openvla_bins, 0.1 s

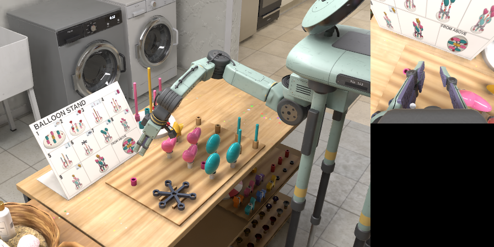R -161 85 1618, -44 67 60, 30 -52 80, 36. Base. Camera 1068, -1 -84 -54

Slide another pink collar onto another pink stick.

125 140 117 128 117 123 76 128 128 128
